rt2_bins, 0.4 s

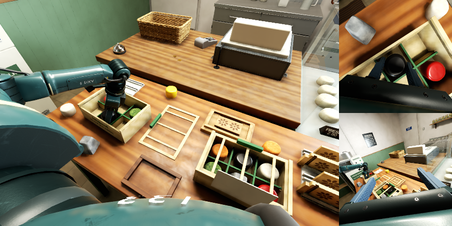R 379 -343 1208, 63 77 -7, 77 -63 -5, 110. L 376 487 915, -26 30 -92, 76 65 0, 52. Base. Head 30 46. Camera 99 40 1399, 60 35 -72, 50 -87 0

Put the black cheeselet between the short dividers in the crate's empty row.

0 128 128 128 128 128 128 0 127 129 120 128 128 128 141 128 128 128 128 128
